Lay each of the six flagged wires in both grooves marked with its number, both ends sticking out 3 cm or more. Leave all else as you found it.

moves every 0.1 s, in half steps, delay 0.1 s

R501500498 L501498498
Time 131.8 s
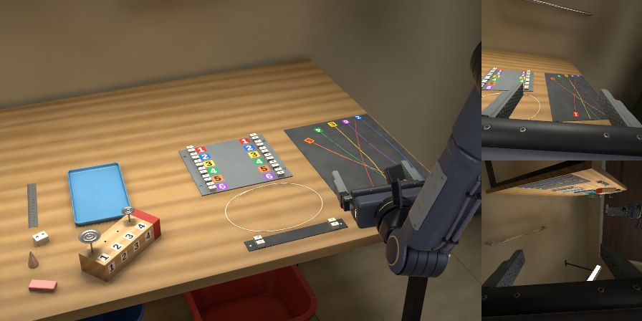C533 R683663523403507524476502403110e749582498 L554667491488507599599492513110e578587420

B500502500
B501508500
B502516500
B502525500
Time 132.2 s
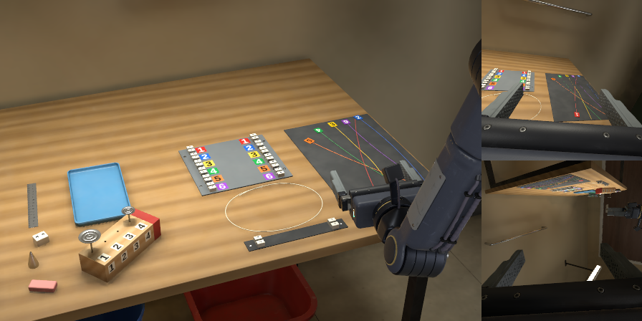C533 R682663522403507524476502403110e748582498 L553666491488507599599492513110e577587420

B503533500
B504540499
B504546499
B504552500
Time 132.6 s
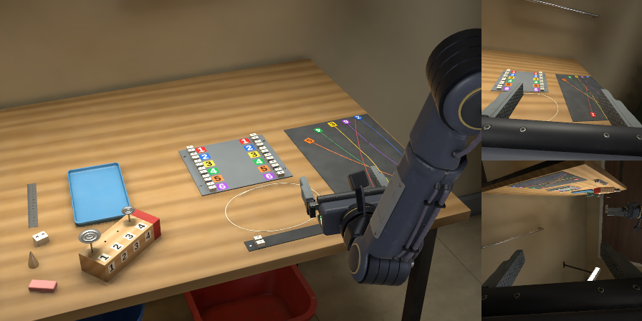C533 R669663518403507524476502403110e735582494 L541666487488507599599492513110e564587416

B505557500
R498498499 B506562499
B506566499
B506569500
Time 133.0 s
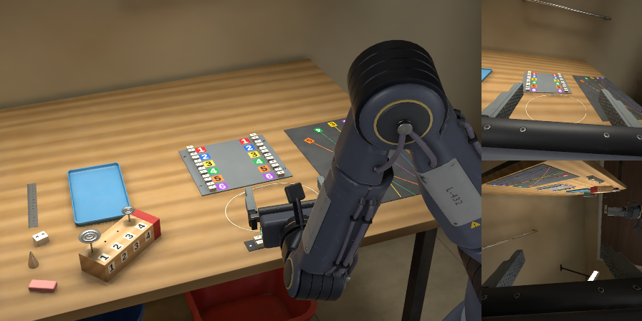C533 R646663511403507524476502403110e712582486 L517666480488507599599492513110e541587409

B506571500
B506572499
B507572499
B507569500
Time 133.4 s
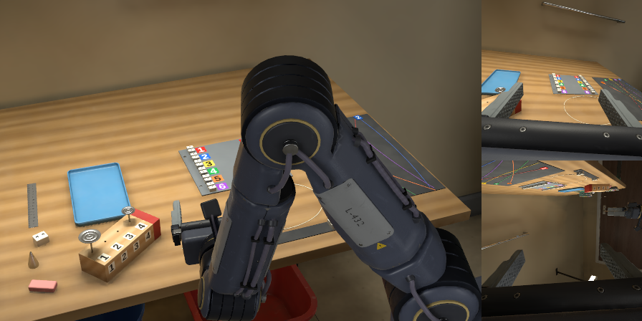C533 R613663500403507524476502403110e683582476 L485667469488507599599492512110e512587400

B506569500
B505564499
B506561499
B505555500
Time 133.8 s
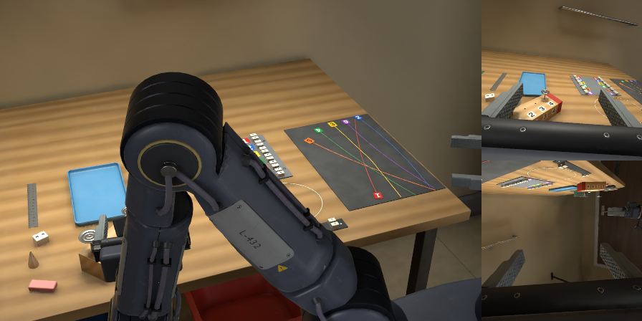C533 R586663492403507524476502403110e655582467 L457667461488507599599492512110e484587391

B504549500
L503498500 B504542499
B504537499
B503529500
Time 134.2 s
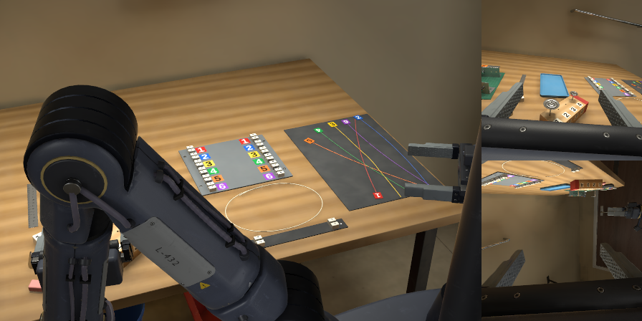C533 R569663486403507524476502403110e635582461 L440667456488507599599492512110e463587385

B502520500
B501512500
B502504499
B512500496
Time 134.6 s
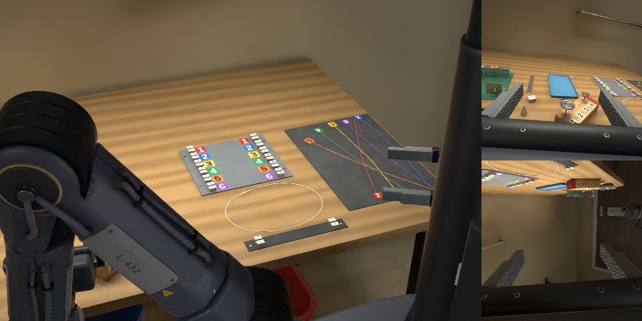C533 R559663484403507525476502403110e626582458 L431667453489507599599492512110e454587382

B527498492
B538498488
B536498488
B526499491
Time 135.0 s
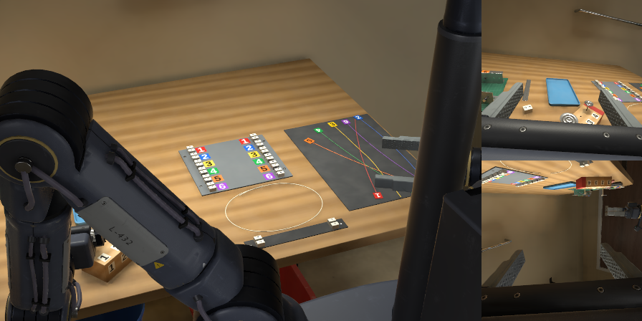C533 R558663495404507527473502404110e624582466 L428667468491507599599492509110e450587393

hold
hold
hold
hold
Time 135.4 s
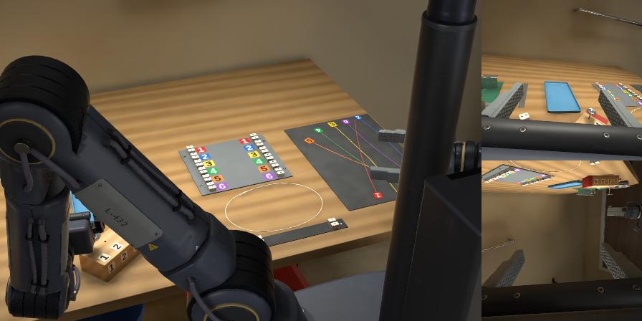C533 R558663498404507528472502404110e622582470 L428666472492507599599492508110e448587401

hold
hold
hold
R502500504505496496460 L507496507500504500500
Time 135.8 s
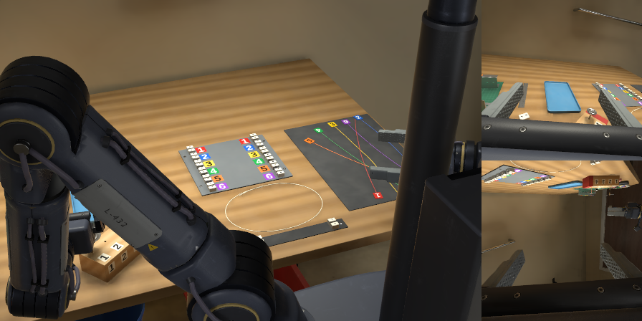C533 R557663499404507528472502404110e622582471 L427667473492507599599492508110e448587401

R503502510510492490460 L513494519499510502500
R505506518517484483460 L524490536498520503500
R507510525526478474500 L533488550497530505500
R512514535537468465500 L548484570495540507500
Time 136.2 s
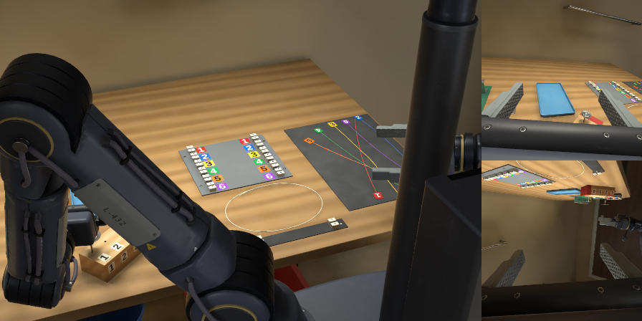C533 R558664502403514520481514403105e621581469 L431665479503508600600494498110e448587402

R513514544544464458460 L556480581494546508500
R516516548548460453460 L560476588491550509500
R517518549549460451460 L560476588491552509500
R519518553549458451460 L563478588493554510500
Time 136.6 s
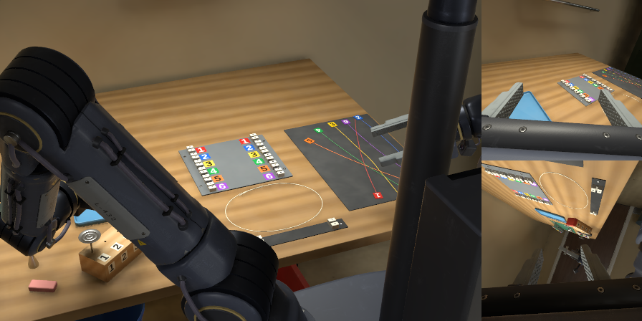C533 R561667511409541503518545412047e619579466 L443661497536514592593498464110e447587407

R520518555550458450460 L563478588493554510500
R520518558552458451500 L561476587494554508500
R523516558550458452500 L560476586494552508500
R523516558549458451500 L558478582493550510500
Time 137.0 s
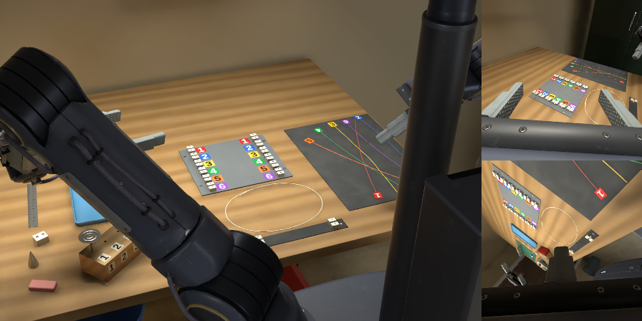C533 R565671524429571498560558445000e618579466 L456657516569522569571501430110e441592419

R524516560550458450509 L555478578494550508500
R525514562550458450500 L546482566494542505500
R525510562549458451500 L534486553495532507500
R524508560548460453500 L523488533498522506500
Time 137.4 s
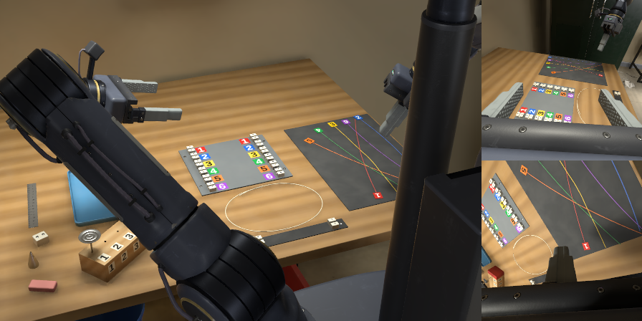C533 R570675537459590510590542490000e616579469 L466653532586529541543500410110e438602439

R522508559547462454500 L515492520499514502500
R519506550539468461500
R514504539532474469500
R511502527523480477500
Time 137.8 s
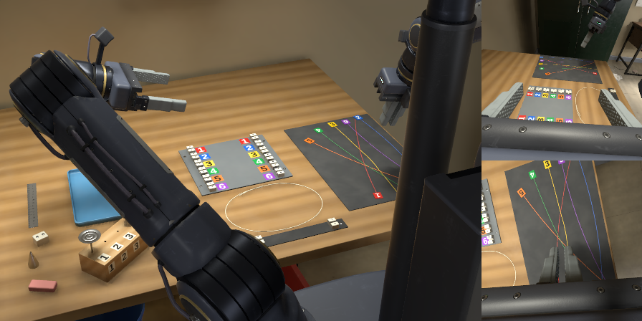C533 R573676550481593532596511524008e613579471 L469652536589531533534500406110e439606447

R507502515515488486500 L501498498
R504500505
hold
hold
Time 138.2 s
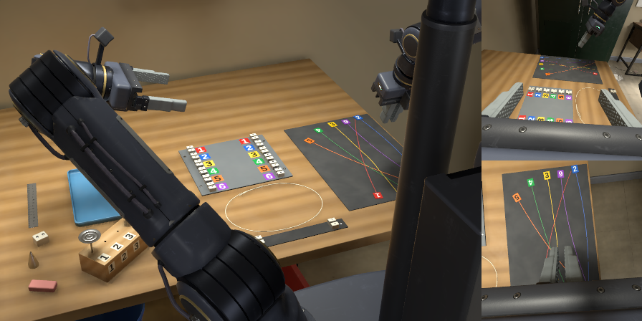C533 R574677553487591539595500532008e612579472 L469652536589531533535500406110e439606447

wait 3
R502498497 L500496497
hold
hold
L501498498
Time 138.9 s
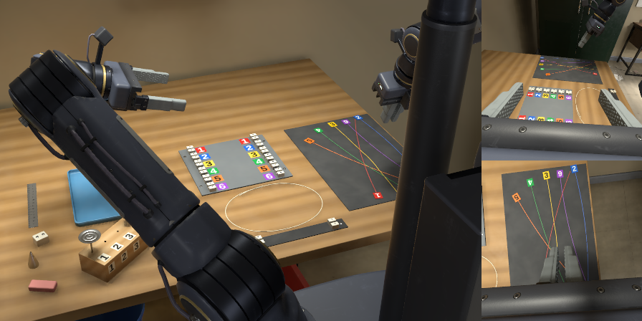C533 R575677553487591539595500532008e612579472 L468651536589531533535500406110e439606447

hold
R501500498
R501508498e500510503 L501508498e497512500
R501524498e499526502 L501524498e497528500
R501540498e499540502 L501540498e499542502
R501550498e498546506 L501548498e499548504
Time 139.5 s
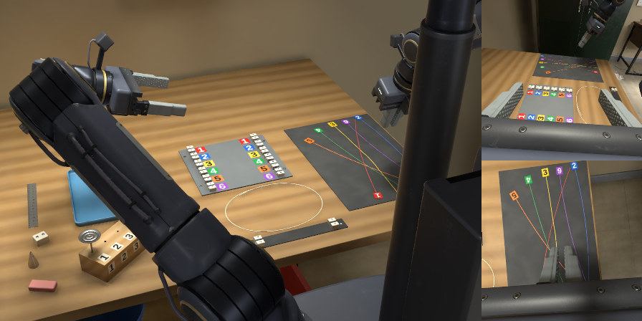C533 R575680553487591539595500532008e612581472 L468655536589531533535500406110e439608447

R501550498e498546506 L501550498e498548503
R501544498e499542504 L501546498e499546502
R501540498e499542502 L502540497e499542502
R501538498e500542500 L502536497e502542501
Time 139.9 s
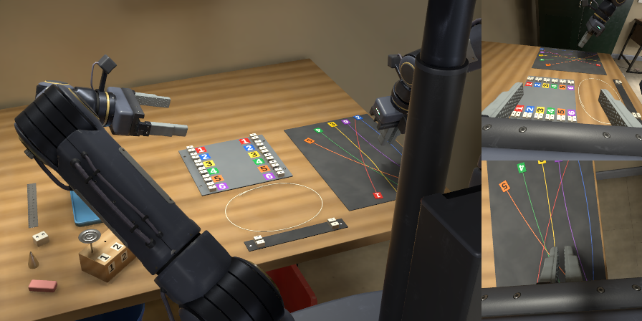C533 R575691553487591539595500532008e612590473 L468666536589531533535500406110e438618447

R500528497e502542494 L501528498e503540500
R501512498e502526494 L501512498e502524501
L501500498
hold
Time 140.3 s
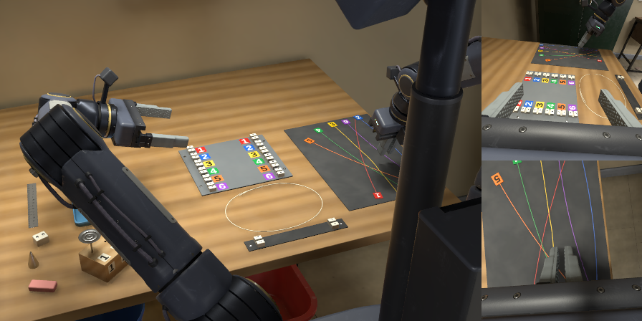C533 R575696553487591539595500532008e612598472 L469671536589531533535500406110e439626447

hold
hold
R493506503
R484512509498502499500
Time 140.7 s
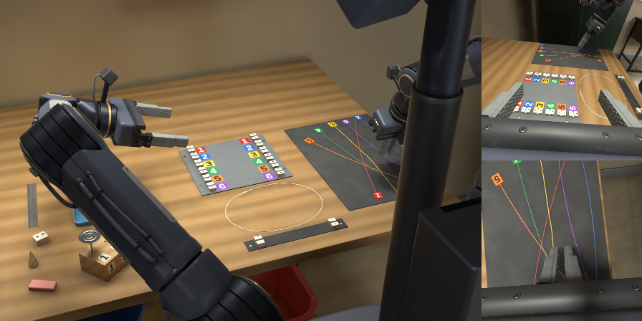C533 R575696553487591539595500532008e612598472 L469671536589531533535500406110e439625447

R479520512
R480526511497502498500
R485524507497502498500
R490520503496502499500
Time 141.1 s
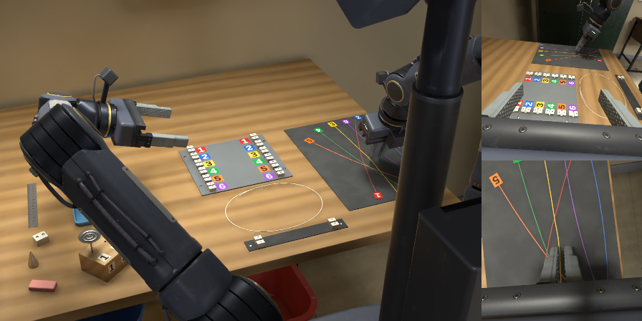C533 R571701555489592537595499530008e608600478 L468671536589531533535500406110e439625447

R497514500
R498512499
hold
R500512500
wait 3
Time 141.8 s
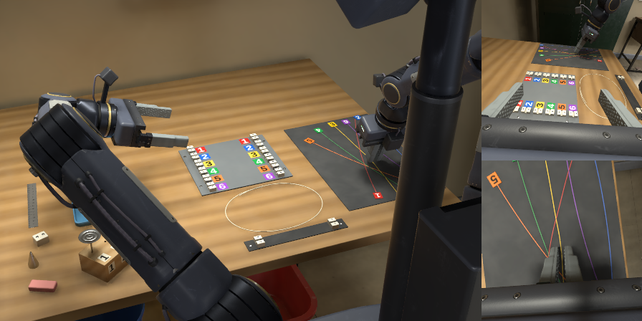C533 R570702556489592537595500530008e607600480 L469671536589531533535500406110e439625447

R500500500500500500500 L501498498
L501498498
hold
hold
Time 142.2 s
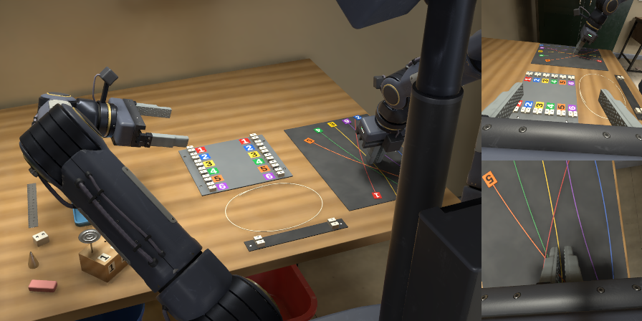C533 R570704556489593536596500529008e607601481 L469671536589531533535500406110e439625447

hold
hold
hold
R500500500502498501497
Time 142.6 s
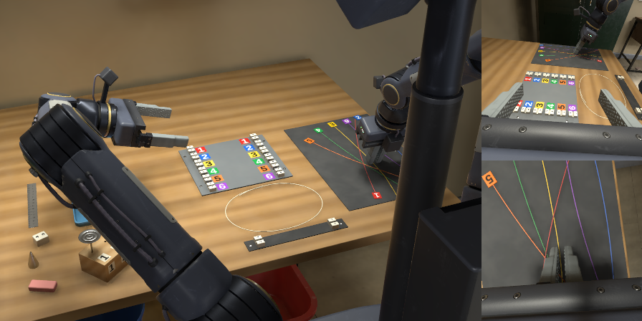C533 R570704556489593536596500528008e607601481 L469671536589531533535500406110e439625447

hold
hold
R500500500501500498500
hold
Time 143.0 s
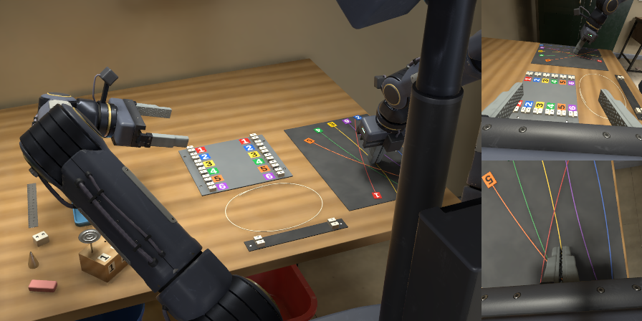C533 R570704556489593536596501529001e607601481 L469671536589531533535500406110e439625447

hold
hold
R497492498
R497482498502498501500
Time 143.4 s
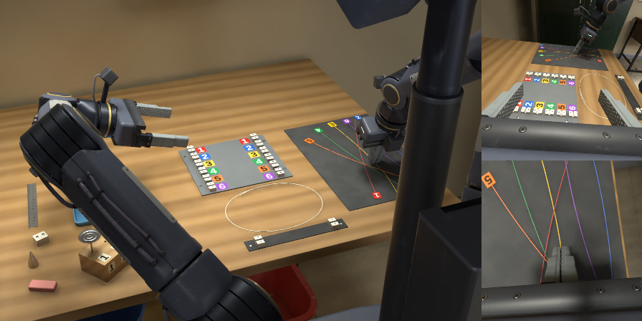C533 R570704556489593536596500528001e607601481 L469671536589531533535500406110e439625447

R500468497503498502500
R501458496506500502500
R501456496506500502500
R500460497508500503500
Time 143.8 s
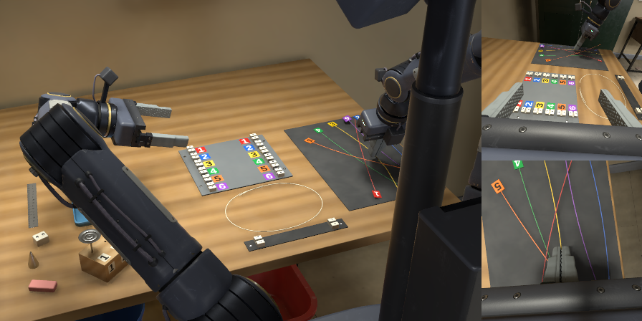C533 R570698556488592538596500529001e608599478 L469671536589531533535500406110e439625447

R501476498506500502500
R501492498
hold
hold
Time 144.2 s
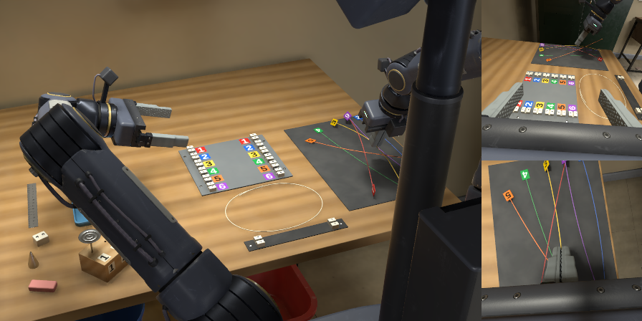C533 R570693556487590541596500529001e610598474 L469671536589531533535500406110e439625447

hold
hold
hold
hold
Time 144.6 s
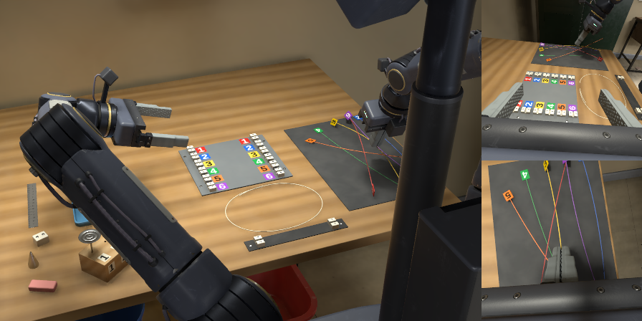C533 R570693556487590541596500529001e610598474 L469671536589531533535500406110e439625447

hold
hold
hold
hold
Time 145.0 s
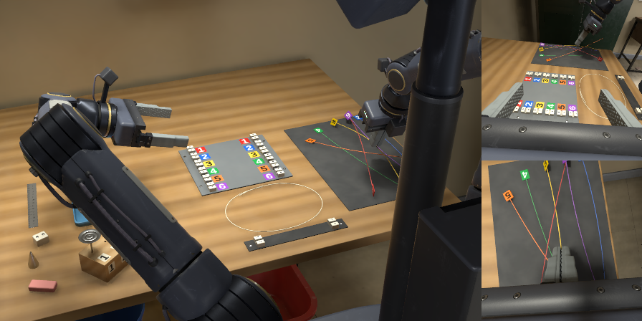C533 R570693556487590541596500529001e610598474 L469671536589531533535500406110e439625447

hold
hold
hold
R501506498
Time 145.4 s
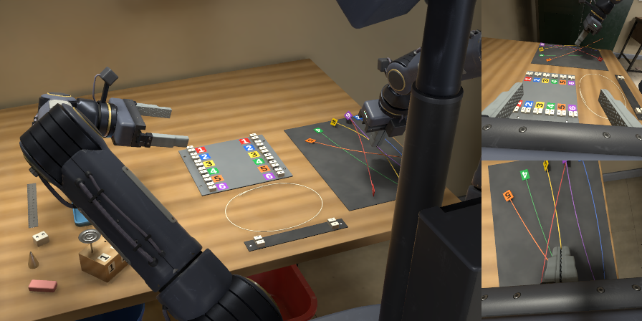C533 R570693556487590541596500529001e610598474 L469671536589531533535500406110e439625447

R501514498498500499500
R501524498496500499500
R500530497494500498500
R500534497494500498500
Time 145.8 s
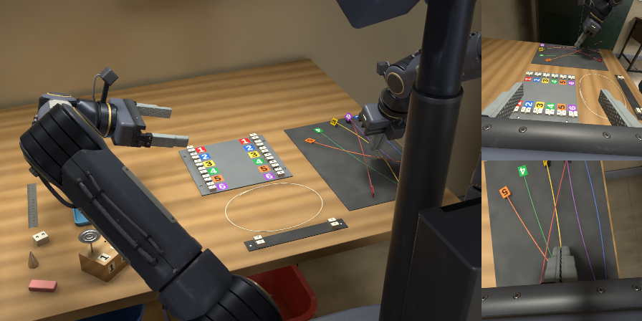C533 R570696556488591540596500529001e609599476 L469671536589531533535500406110e439625447

R500528497497498498500
R500520497497500498500
R500510497498500499515
R501504498
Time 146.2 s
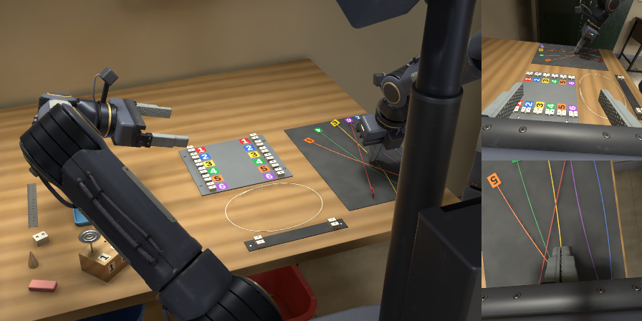C533 R570703556489592536596500529001e607600480 L469671536589531533535500406110e439625447

hold
hold
hold
hold
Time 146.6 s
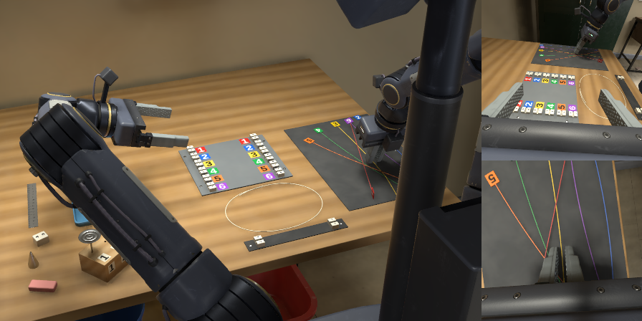C533 R570703556489593536596500529016e607600481 L469671536589531533535500406110e439625447

hold
hold
hold
R502474501500498500493
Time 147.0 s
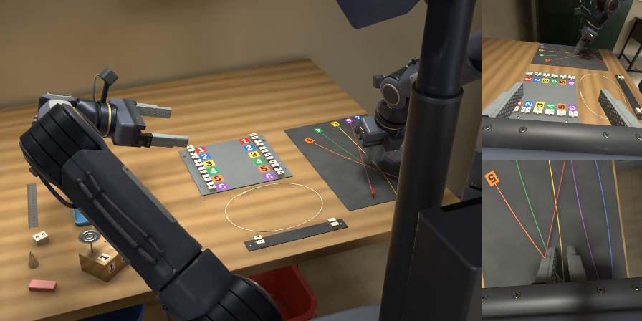C533 R570703556489593536596500529016e607600480 L469671536589531533535500406110e439625447

R508452510502496501500
R526466540507482505500
R543494567511470505500
R535506554509478504500
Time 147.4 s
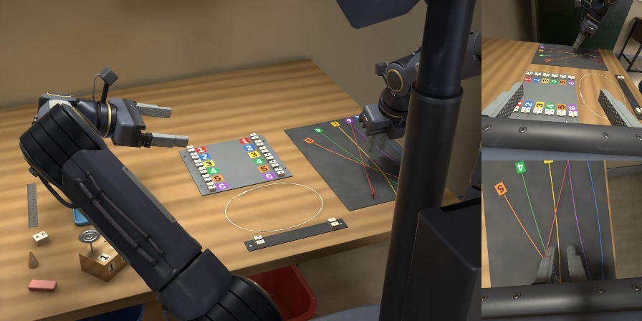C533 R572697559486592537594500535010e610600479 L468671536589531533535500406110e439625447

hold
hold
hold
hold
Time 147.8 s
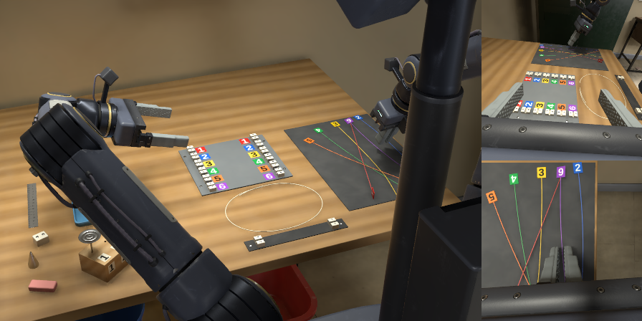C533 R576698566481590539590500544007e612603482 L469671536589531533535500406110e439625447

hold
R501510498498498499500
R501520498495498497500
R500524500493500495500
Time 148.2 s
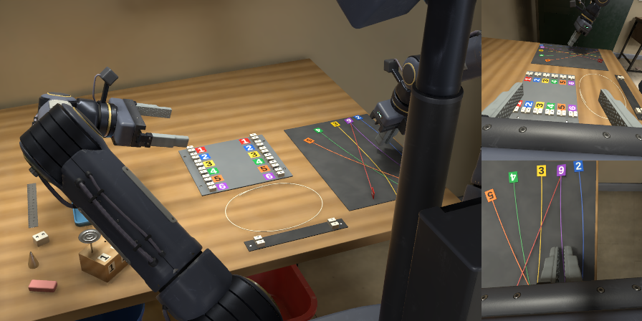C533 R576699566481590538590500545007e612603482 L469671536589531533535500406110e439625447

R500520500495500497500
R501516498
R502510497
hold
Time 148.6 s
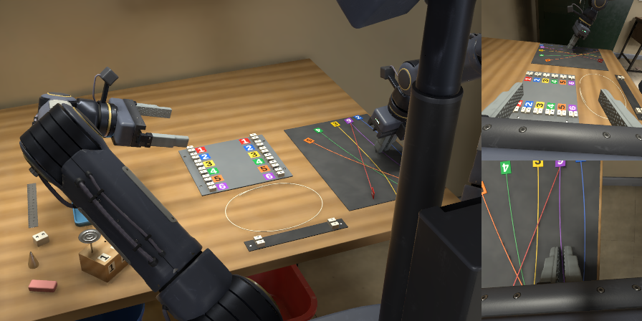C533 R576704567483592536589499545007e611604486 L469671536589531533535500406110e439625447

hold
R500498500500500500497
hold
hold
hold
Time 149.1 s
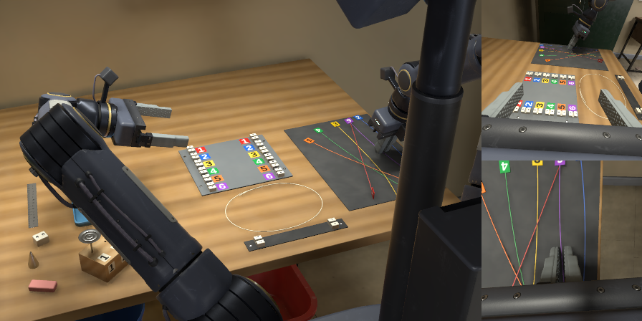C533 R576704566483592536590499545007e611604486 L469671536589531533535500406110e439625447

hold
hold
hold
hold
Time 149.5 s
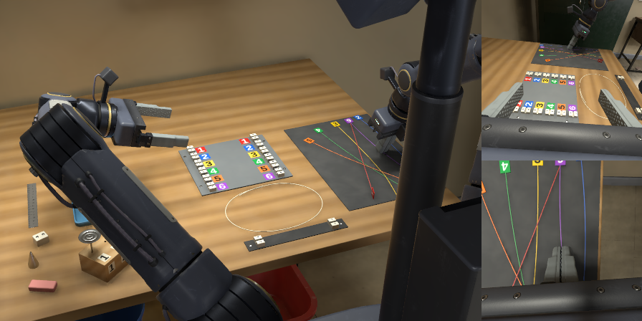C533 R576704567483592535590499545001e611604486 L469671536589531533535500406110e439625447

R500492497
R500482497
R501468498498500499500
R501460498
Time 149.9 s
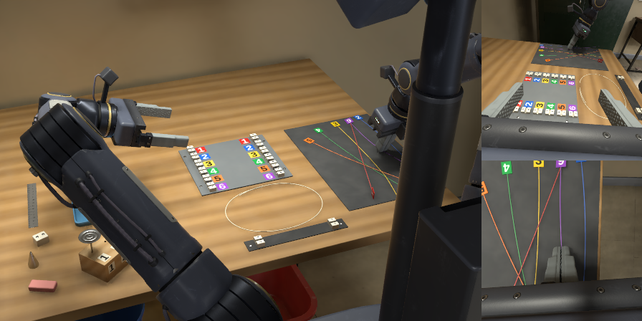C533 R576702566483592536590499545000e611604485 L469671536589531533535500406110e439625447

R501460498497500500500
R501464498496500499500
R500476500
hold
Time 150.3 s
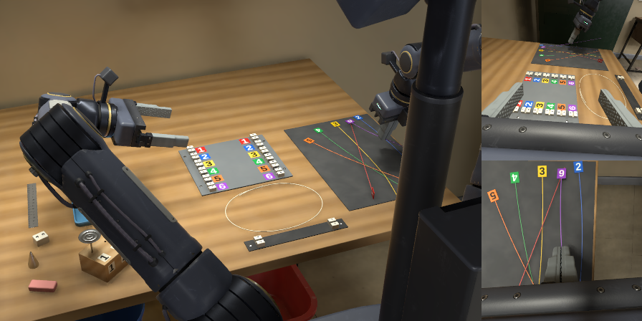C533 R576695566483593534590500545000e612603482 L469671536589531533535500406110e439625447

hold
hold
hold
hold
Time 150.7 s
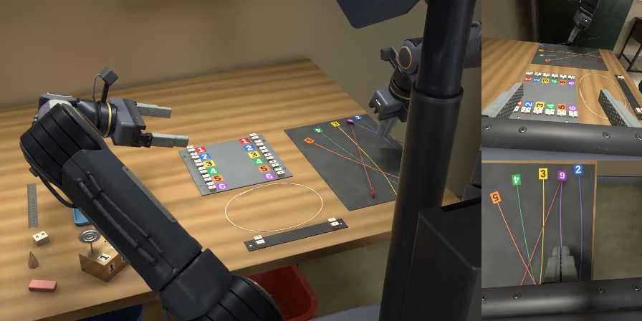C533 R576693566484593533589500545000e611602482 L469671536589531533535500406110e439625447

hold
R501498498
hold
hold
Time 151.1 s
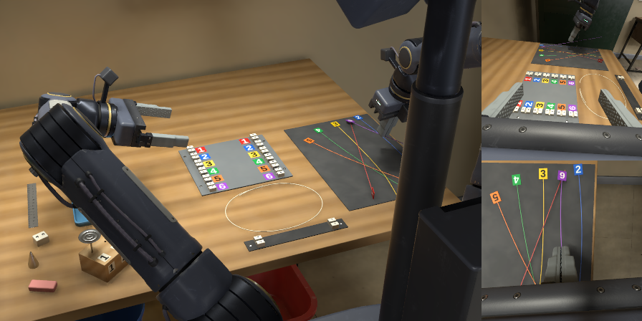C533 R576693566484593533589500545000e611602482 L469671536589531533535500406110e439625447

hold
R501510498
R501524498502500501500
R501536498
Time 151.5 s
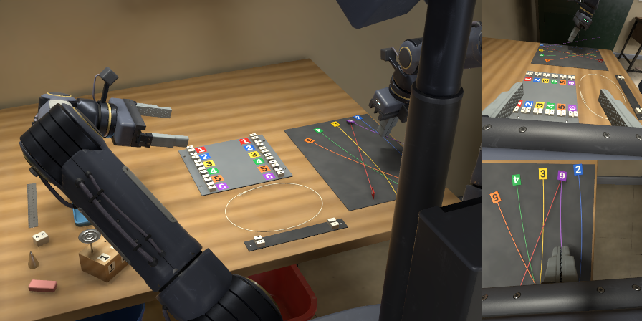C533 R576694566484593533589500545000e611603482 L469671536589531533535500406110e439625447

R502540497504502501500
R504532498
R501520498502500501500
R501508498
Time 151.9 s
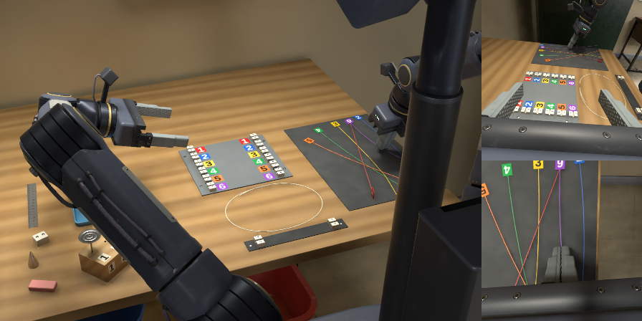C533 R576702566483592535590499544000e611604485 L469671536589531533535500406110e439625447

hold
hold
hold
R501500498500500500509
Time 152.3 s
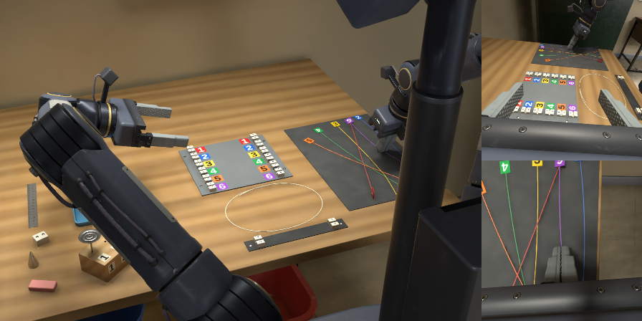C533 R576703566483592535590500544000e611604486 L469671536589531533535500406110e439625447

hold
hold
R498498499
hold
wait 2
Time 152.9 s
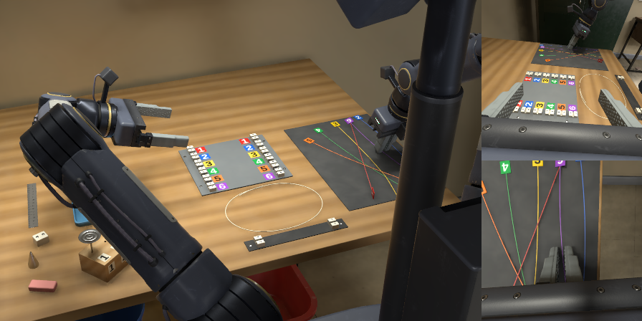C533 R576703566483592535590500544008e611604486 L469671536589531533535500406110e439625447

hold
hold
hold
R501498498
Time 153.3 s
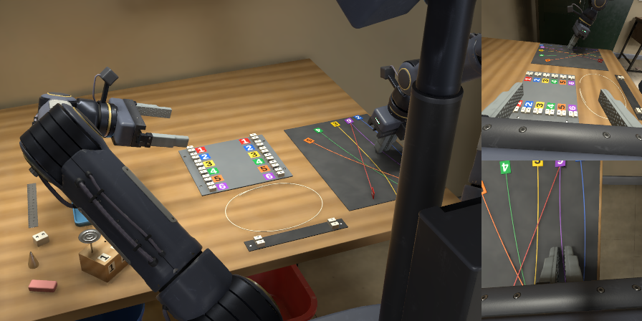C533 R576703566483592535590500544008e611604486 L469671536589531533535500406110e439625447

hold
hold
R500500500
R500502500502498501500
